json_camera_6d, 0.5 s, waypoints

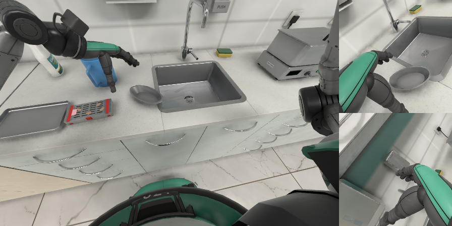R 134 -353 194, -60 -66 46, 80 -47 37, 96, tips 15 -12 123, 21 106 124, 4 106 125, -13 107 122, -28 104 102. L -151 -125 389, 28 59 76, -35 80 -49, 96, tips 8 18 120, 23 -120 118, 4 -120 123, -14 -121 116, -37 -121 88. Camera 397, 2 -60 -80
{"right": {"position": [0.134, -0.353, 0.194], "rotation": [0.026, -0.592, -0.806, 0.801, -0.470, 0.371], "gripper": 0.096, "thumb": [0.015, -0.012, 0.123], "index": [0.021, 0.106, 0.124], "middle": [0.004, 0.106, 0.125], "ring": [-0.013, 0.107, 0.122], "little": [-0.028, 0.104, 0.102]}, "left": {"position": [-0.151, -0.125, 0.389], "rotation": [0.892, 0.129, -0.433, -0.352, 0.800, -0.486], "gripper": 0.096, "thumb": [0.008, 0.018, 0.120], "index": [0.023, -0.120, 0.118], "middle": [0.004, -0.120, 0.123], "ring": [-0.014, -0.121, 0.116], "little": [-0.037, -0.121, 0.088]}}

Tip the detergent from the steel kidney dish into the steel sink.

{"done": true}
